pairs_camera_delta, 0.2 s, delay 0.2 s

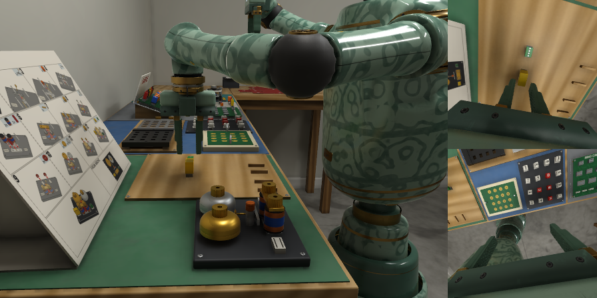R 91 -341 1094, -1 96 27, -6 -27 96, 110. L -74 -2 761, -1 96 26, 100 0 4, 29. Base. Camera 266, 1 -96 -27

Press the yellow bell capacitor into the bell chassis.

R: position x=+0 y=+0 z=-1 | L: position x=-2 y=+4 z=+5 rotation rx=+0.1 ry=-1.6 rz=-0.1 | base forward=+0 left=+0 turn_left=+0.0
